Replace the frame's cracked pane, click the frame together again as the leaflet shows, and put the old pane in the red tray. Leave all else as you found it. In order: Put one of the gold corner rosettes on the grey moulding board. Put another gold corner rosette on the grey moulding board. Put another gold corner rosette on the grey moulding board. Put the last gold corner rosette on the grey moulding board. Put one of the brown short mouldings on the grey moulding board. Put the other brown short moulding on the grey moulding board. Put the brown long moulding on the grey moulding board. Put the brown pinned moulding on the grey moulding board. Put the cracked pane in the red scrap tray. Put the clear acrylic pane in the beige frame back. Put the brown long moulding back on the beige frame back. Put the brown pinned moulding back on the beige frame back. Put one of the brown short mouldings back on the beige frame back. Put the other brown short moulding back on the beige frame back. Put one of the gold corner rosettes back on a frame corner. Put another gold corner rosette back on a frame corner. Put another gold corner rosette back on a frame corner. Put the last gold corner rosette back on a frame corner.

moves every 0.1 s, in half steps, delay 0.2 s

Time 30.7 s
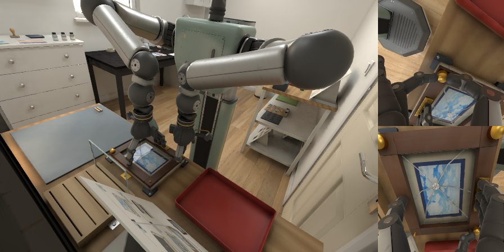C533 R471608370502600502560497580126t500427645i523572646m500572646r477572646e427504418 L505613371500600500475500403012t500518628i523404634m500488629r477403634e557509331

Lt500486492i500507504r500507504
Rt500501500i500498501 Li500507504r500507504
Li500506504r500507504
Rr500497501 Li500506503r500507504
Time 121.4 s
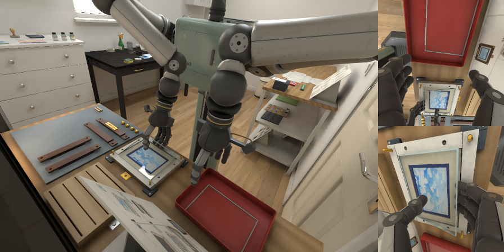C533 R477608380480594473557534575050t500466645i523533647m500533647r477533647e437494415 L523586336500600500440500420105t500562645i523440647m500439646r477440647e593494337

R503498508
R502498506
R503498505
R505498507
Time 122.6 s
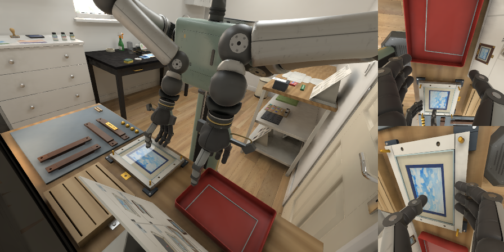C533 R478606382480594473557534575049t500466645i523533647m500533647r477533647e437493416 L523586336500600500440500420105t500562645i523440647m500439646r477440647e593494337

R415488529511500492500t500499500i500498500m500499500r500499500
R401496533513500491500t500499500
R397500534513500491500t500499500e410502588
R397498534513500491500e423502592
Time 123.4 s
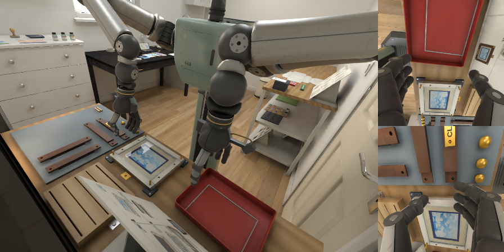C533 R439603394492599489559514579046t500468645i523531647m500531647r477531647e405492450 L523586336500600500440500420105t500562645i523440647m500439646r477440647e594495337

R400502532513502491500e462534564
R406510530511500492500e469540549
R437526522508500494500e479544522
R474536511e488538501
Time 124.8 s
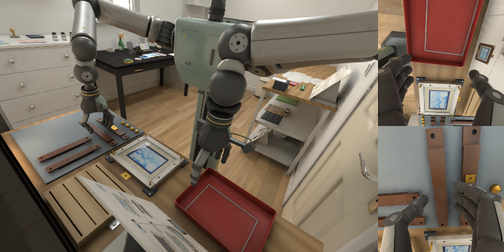C533 R414610402500600500560500580046t500468645i523531647m500531647r477531647e395503464 L523586336500600500440500420105t500562645i523440647m500439646r477440647e594494337

hold
R503512500t500503500i500497500m500496500r500496500
R504526499500498500500t500505500i500495500m500495500r500495500
R502526499i500495500m500494500r500494500
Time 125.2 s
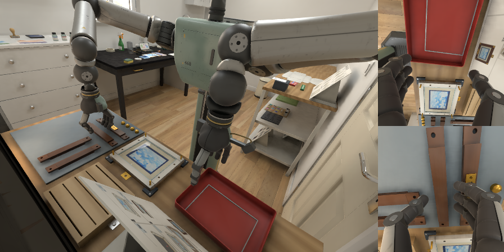C533 R414610402500600500560500580046t500468645i523531647m500531647r477531647e395503464 L523586336500600500440500420105t500562645i523440647m500439646r477440647e594494337

R500516500t500505500i500495500m500494500r500494500
Rt500505500i500495500m500495500r500495500
Rt500505500i500495500m500495500r500495500
Rt500505500i500495500m500495500r500495500
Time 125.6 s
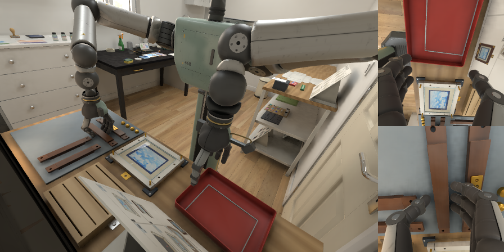C533 R414615401500600500559500580033t500473645i523525647m500524647r477524647e395506462 L523586336500600500440500420105t500562645i523440647m500439646r477440647e594494337

Rt500505500i500495500m500495500r500495500
Rt500505500i500495500m500494500r500495500
Rt500501500i500495500m500499500r500494500
Rt500503499i500499499m500498499r500498499
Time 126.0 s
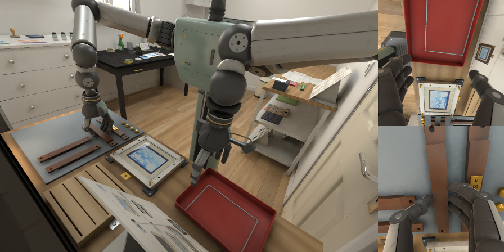C533 R414615401500600500559500580024t500477645i523519647m500519647r477519647e395506462 L523586336500600500440500420105t500562645i523440647m500439646r477440647e594494337

Rt500510496i500496498m500495498r500496498
Rt500517494i500494497m500492497r500493497
Rt500518493i500492497m500491497r500492497
hold
Rm500490497r500491497
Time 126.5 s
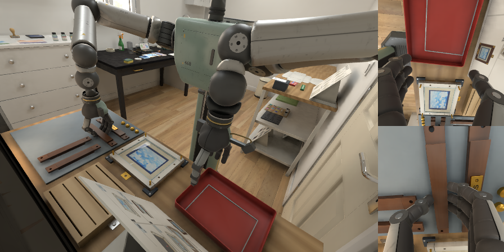C533 R414615401500600500560500580022t500479645i523519646m500518647r477518646e395506462 L523586336500600500440500420105t500562645i523440647m500439646r477440647e594494337

R501496502
R501490502
R501480502
R501456502
R508438497
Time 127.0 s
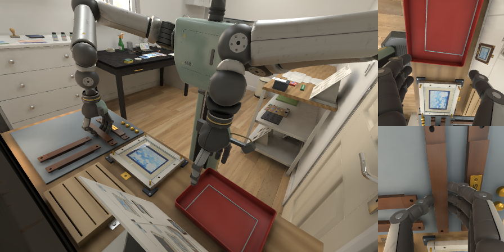C533 R414613401500600500560500580022t500479644i523519646m500518647r477518646e395506463 L523586336500600500440500420105t500562645i523440647m500439646r477440647e594494337

R527444476
R551462454
R565480437e533484422
R572494432
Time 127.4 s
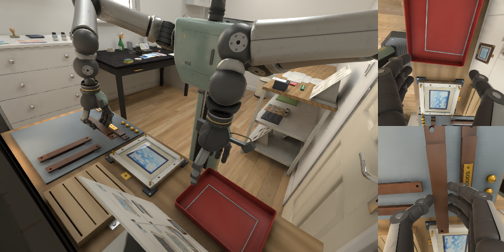C533 R419602396500600500559500580022t500479644i523519646m500518647r477518646e398500459 L523586336500600500440500420105t500562645i523440647m500439646r477440647e594494337

R573498431
R573498434
R573498434
R575498432e556504423
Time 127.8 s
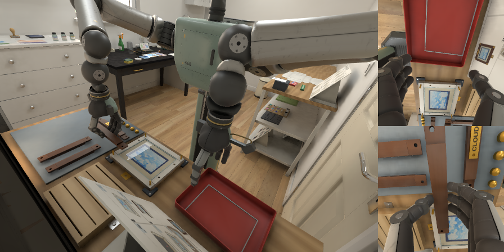C533 R433601382500600501559500580022t500479644i523519646m500518647r477518646e404499446 L523586336500600500440500420105t500562645i523440647m500439646r477440647e594494337

R573498434e561502427
R572498432
R571500435
R566502438
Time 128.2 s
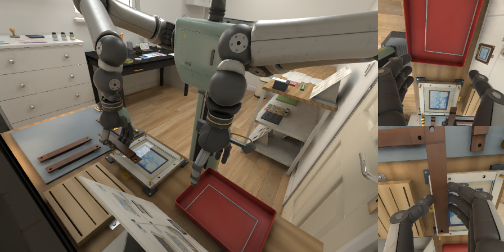C533 R451601365500600501560499580022t500479644i523519646m500518647r477518646e420500426 L523586336500600500440500420105t500562645i523440647m500439646r477440647e594494337

R548510456
R527520476
R510516493
hold
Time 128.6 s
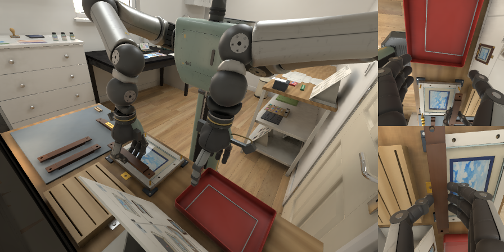C533 R462603356500600501560499580022t500479644i523519646m500518647r477518646e429503417 L523586335500600500440500420105t500562645i523440647m500439646r477440647e594494337

hold
R500498503
hold
R500502500
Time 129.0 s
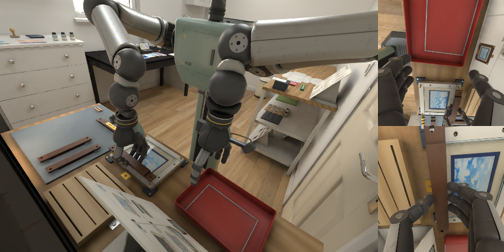C533 R462605355500600501560500580022t500479644i523519646m500518647r477518646e431504416 L523586336500600500440500420105t500562645i523440647m500439646r477440647e594494337

R499508498502502499500
R498510501
R500508503
R500508503
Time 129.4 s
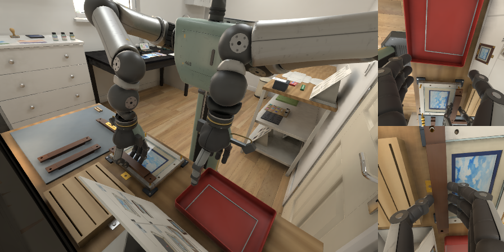C533 R462606354501600502560498580022t500479644i523519646m500518647r477518646e431506415 L523586336500600500440500420105t500562645i523440647m500439646r477440647e594494337

R500508503
R500498503
hold
hold
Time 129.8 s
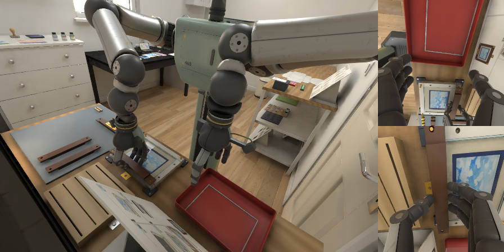C533 R462608354501600501560499580022t500479644i523519646m500518647r477518646e431507415 L523586336500600500440500420105t500562645i523440647m500439646r477440647e594494337

hold
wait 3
R500494503
R500490503500500497500
R500494503
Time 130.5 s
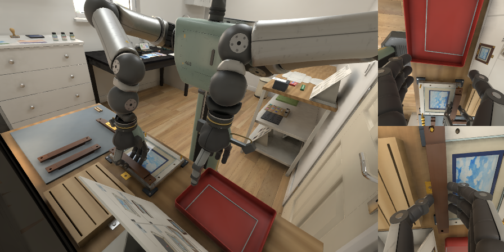C533 R462607354501600501560499580022t500479644i523519646m500518647r477518646e431506415 L523586336500600500440500420105t500562645i523440647m500439646r477440647e594494337

R500502503
R500508503
R500510503
R500510503
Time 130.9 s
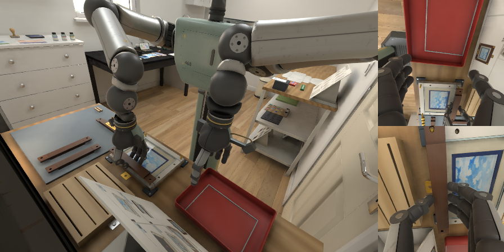C533 R462607354502600502560498580022t500479644i523519646m500518647r477518646e431506415 L523586336500600500440500420105t500562645i523440647m500439646r477440647e594494337

R498510501
R498508501
R500508503
R500508503
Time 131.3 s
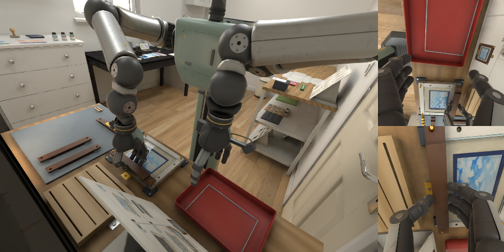C533 R462609354502600502560497580022t500479644i523519646m500518647r477518646e431508414 L523586336500600500440500420105t500562645i523440647m500439646r477440647e594494337

R500508503
R501504502
hold
hold
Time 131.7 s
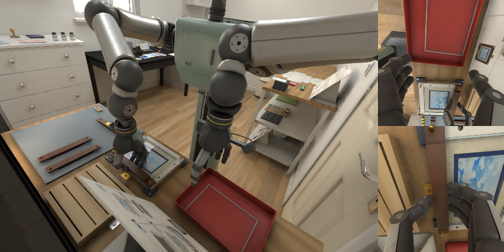C533 R462611354502600502560497580022t500479644i523519646m500518647r477518646e431509414 L523586336500600500440500420105t500562645i523440647m500439646r477440647e594494337

Rt500510497i500495499m500493498r500494498
R500498503t500502500i500499500m500498500r500499500
Rt500499500i500501500m500501500r500501500
hold
R500498503t500499500i500501500m500501500r500501500
R500496503i500501500m500501500r500501500
R500488503t500496500i500504500m500504500r500504500
R498480504t500492500i500507500m500509500r500508500
R490466517t500490500i500509500m500510500r500509500
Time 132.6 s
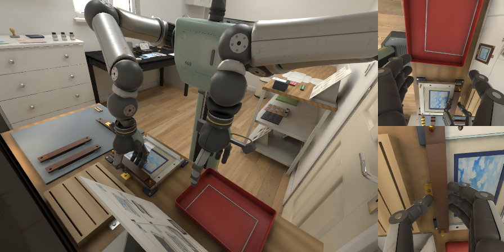C533 R462611354502600502560498580026t500477645i523521646m500520647r477521647e431509414 L523586336500600500440500420105t500562645i523440647m500439646r477440647e594494337

R480456534t500493500
R463468558
R448488576t500499500
R443498585500500500500
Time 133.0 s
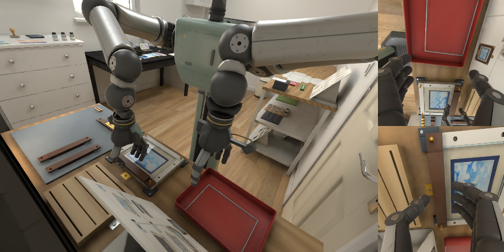C533 R460604357502600502560498580043t500469645i523529647m500530647r477529647e427504418 L523586336500600500440500420105t500562645i523440647m500439646r477440647e594494337

R442500588e438490568
R444500587e445488571
R445498585
R444498587500500503500
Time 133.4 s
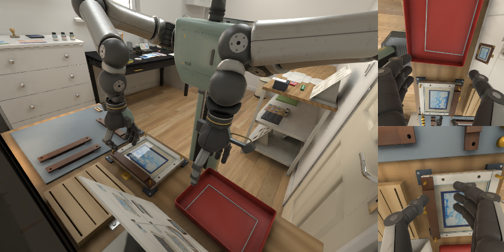C533 R446603377501600501560498580045t500468645i523530647m500531647r477530647e410501436 L523586336500600500440500420105t500562645i523440647m500439646r477440647e594495337

R444498587
R445500588
R444500587
R444504584e469504591
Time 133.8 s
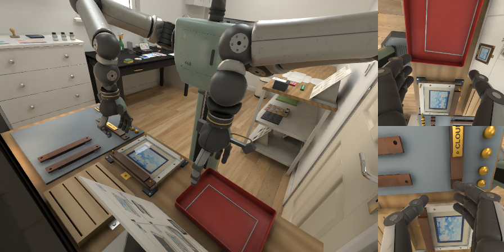C533 R436603393500600500560500580046t500468645i523530647m500531647r477530647e402501450 L523586336500600500440500420105t500562645i523440647m500439646r477440647e594495337

R451512576500500500500e478508579
R470526551
R487534524
R497524507
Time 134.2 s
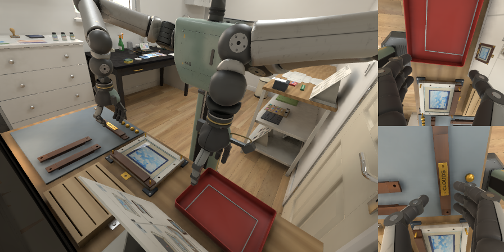C533 R423605412500600500560500580046t500468645i523530647m500531647r477530647e394503472 L523586336500600500440500420105t500562645i523440647m500439646r477440647e594495337

hold
hold
hold
R500498503
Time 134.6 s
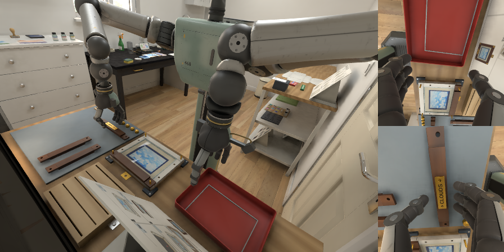C533 R422610413500600500560500580046t500468645i523530647m500531647r477530647e393505472 L522586336500600500440500420105t500562645i523440647m500439646r477440647e594495337

hold
R501506502t500504500i500497500m500495500r500496500
R504522499500498500500t500505500i500495500m500494500r500494500
R504528499t500505500
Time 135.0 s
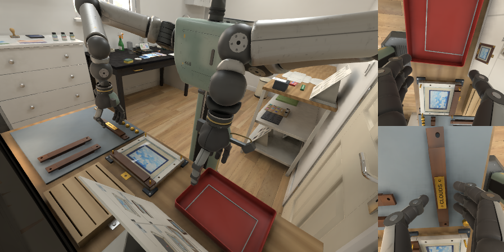C533 R422610413500600500560500580046t500468645i523530647m500531647r477530647e393505472 L523586336500600500440500420105t500562645i523440647m500439646r477440647e594495337

R503520500t500505500i500495500m500494500r500494500
R502510503t500505500i500495500m500494500r500494500
Rt500505500i500495500m500494500r500494500
Rt500505500i500495500m500494500r500494500
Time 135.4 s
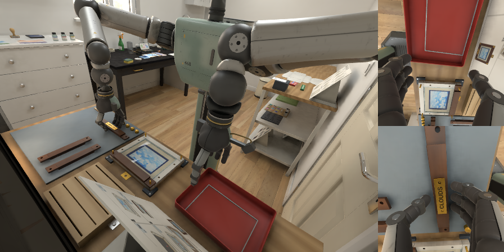C533 R423615413500600500560500580034t500473645i523525647m500524647r477524647e393508470 L523586336500600500440500420105t500562645i523440647m500439646r477440647e594495337

Rt500505500i500495500m500494500r500494500
Rt500501500i500495500m500494500r500497500
R498500501i500495500m500498499r500499499
Rt500505499i500499500m500497499r500497499
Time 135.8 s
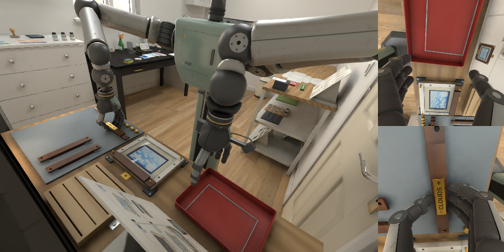C533 R423615413500600500559500580025t500477645i523520647m500520647r477519647e393508470 L523586336500600500440500420105t500562645i523440647m500439646r477440647e594495337

Rt500512496i500497499m500494498r500494498
Rt500518493i500494497m500491497r500491497
R501500502t500519493i500492497m500490497r500490497
hold
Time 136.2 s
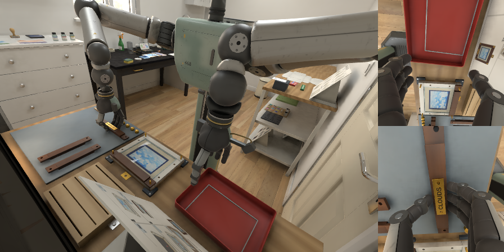C533 R423615413500600500560500580023t500478645i523518647m500518647r477518647e393508470 L523586336500600500440500420105t500562645i523440647m500439646r477440647e594495337

Ri500491497r500490497
hold
R501496502t500517494
R501488502
R501468502
R503442500
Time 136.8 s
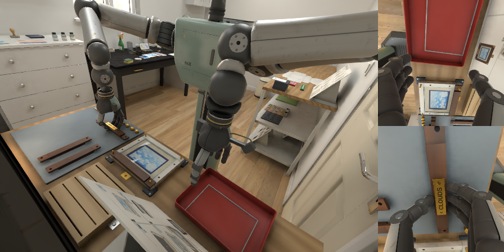C533 R423615413500600500560500580022t500479645i523518646m500518647r477518647e393508470 L523586336500600500440500420105t500562645i523440647m500439646r477440647e594495337

R521436492e511462495
R551450479e518466460
R576472466e521476433
R586488459e529486416
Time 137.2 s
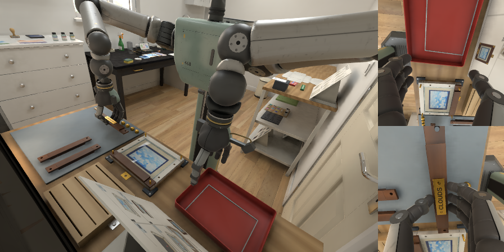C533 R424605412500600500560500580022t500479645i523518646m500518647r477518647e394502472 L522586336500600500440500420105t500562645i523440647m500439646r477440647e594495337

R592496457e534492410
R593498458e540496408
R594500460e546502409
R594498460e549504414
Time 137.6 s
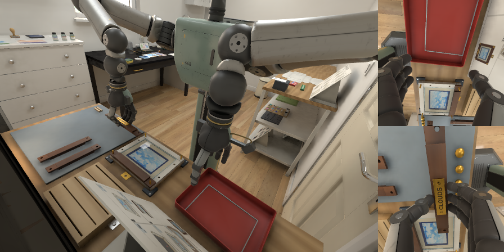C533 R442601404500600500559500580022t500479645i523518646m500518647r477518647e400498455 L523586336500600500440500420105t500562645i523440647m500439646r477440647e594495337

R593498458e555502419
R593498458e562502422
R590500461e566504427
R590498461
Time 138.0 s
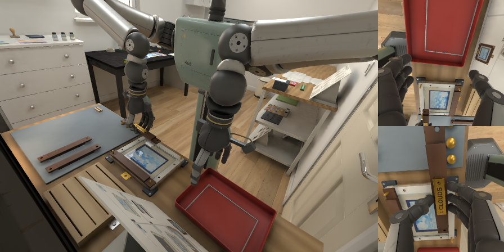C533 R465601393500600501560499580022t500479645i523518646m500518647r477518647e415498432 L523586336500600500440500420105t500562645i523440647m500439646r477440647e594495337

R575506467
R548518481
R521520492
hold
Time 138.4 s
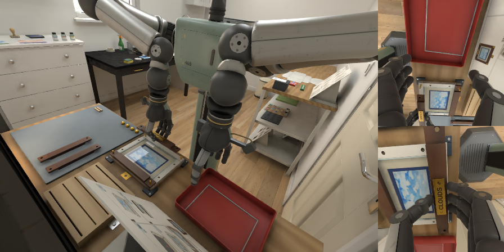C533 R481602385500600501559499580022t500479645i523518646m500518647r477518647e425499421 L523586336500600500440500420105t500562645i523440647m500439646r477440647e594494337

hold
R500498503
hold
R501502502
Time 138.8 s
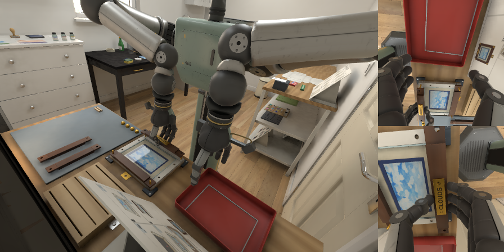C533 R484605384500600501560499580022t500479645i523518646m500518647r477518647e427502419 L523586336500600500440500420105t500562645i523440647m500439646r477440647e593494337

R501506504
R501508504497500500500
R501508504
R501508504
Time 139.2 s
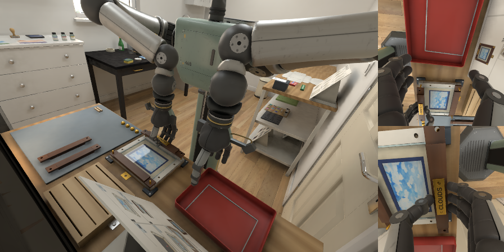C533 R485606384500600500559499580022t500479645i523518646m500518647r477518647e427503418 L523586336500600500440500420105t500562645i523440647m500439646r477440647e594494337

R501508502
R501508502
R501510504
R501510504
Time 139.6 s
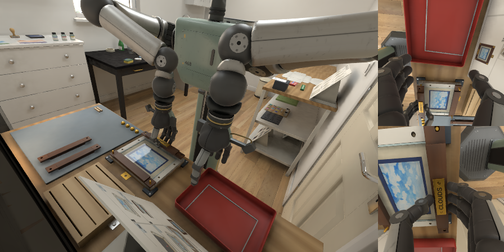C533 R485608384501600500560500580022t500479645i523518646m500518647r477518647e427504418 L523586336500600500440500420105t500562645i523440647m500439646r477440647e594494337

R500510503
R500508503
R500506503
R500506503
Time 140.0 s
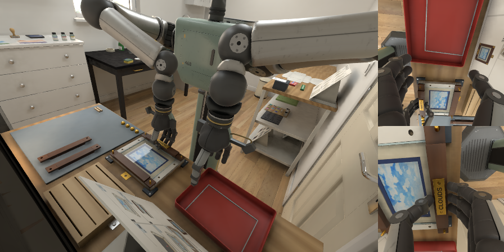C533 R485610384501600500560500580022t500479645i523518646m500518647r477518647e427505417 L523586336500600500440500420105t500562645i523440647m500439646r477440647e594494337

hold
hold
R500498503t500514495i500493497m500492497r500492497
Rt500505498i500497499m500497499r500497499
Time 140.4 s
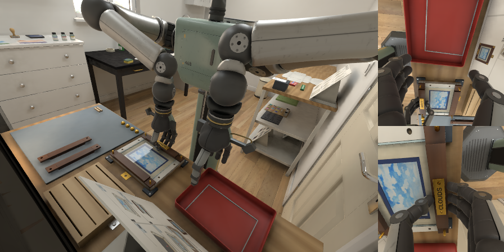C533 R485611384501600500560500580022t500479645i523518646m500518647r477518647e427506417 L523586336500600500440500420105t500562645i523440647m500439646r477440647e594494337

Rt500499500i500501500m500501500r500501500
hold
Rt500499500i500501500m500501500r500501500
R500496503i500501500m500501500r500501500
R500490503t500498500i500503500m500503500r500503500
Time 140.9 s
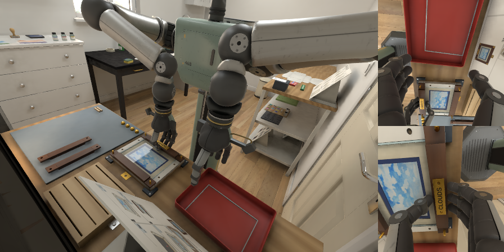C533 R485611384501600500560500580025t500477645i523519646m500519647r477519647e427506417 L523586336500600500440500420105t500562645i523440647m500439646r477440647e594495337

R500480503500502500500t500494500i500506500m500507500r500507500
R488466504500508500500t500490500i500510500m500510500r500510500
R471458504500514500500t500492500r500509500
R449470507500524500500t500496500
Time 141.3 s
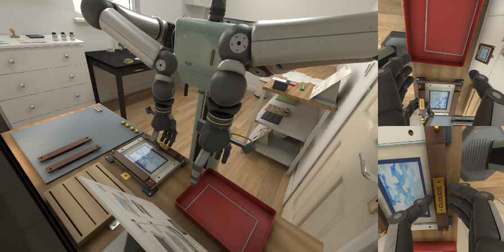C533 R485609384501600500560500580030t500475645i523522646m500522647r477522647e427505418 L523586336500600500440500420105t500562645i523440647m500439646r477440647e594494337

R434490510500532500500e459492539
R426498510500536500500
R428498509500536500500
R428500509500536500500
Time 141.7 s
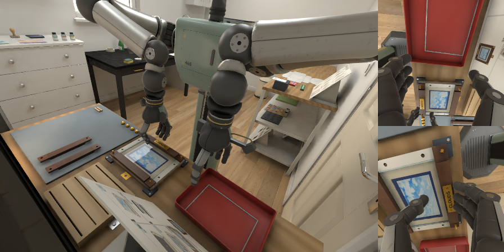C533 R475603385501600500573500569044t500468645i523530647m500530647r477530647e420501425 L523586336500600500440500420105t500562645i523440647m500439646r477440647e593495337

R428500509500536500500
R427498508500536500500
R427498508501536502500
R427498508501536502500
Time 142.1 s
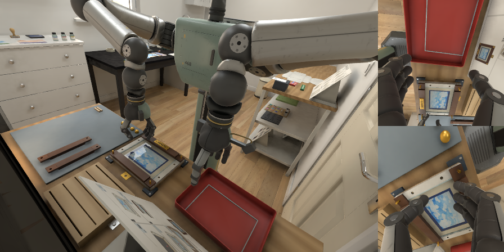C533 R457603387501600500590499543045t500468645i523530647m500530647r477531647e409503437 L523586336500600500440500420105t500562645i523440647m500439646r477440647e594495337

R429500504500534500500
R429500496498536501500
R429498494498536501500e487498524
R430498488500536500500e492500516
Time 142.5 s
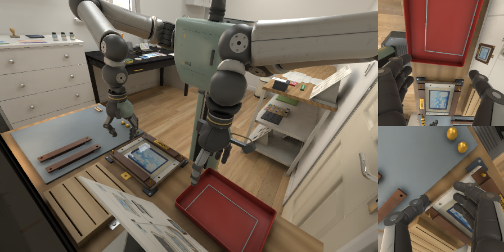C533 R443603387501600500598499521045t500468645i523530647m500530647r477531647e404504443 L523586336500600500440500420105t500562645i523440647m500439646r477440647e594495337

R431498483501536502500
R433500481501534502500
R431498478498536501500
R431498478498536501500
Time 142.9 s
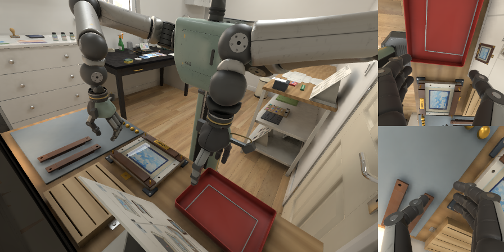C533 R426603384501600500600500491045t500468645i523530647m500530647r477531647e401505448 L523586336500600500440500420105t500562645i523440647m500439646r477440647e594495337

R433498479498536501500
R433498479500536500500
R433500479501534502500
R432504477500534503500
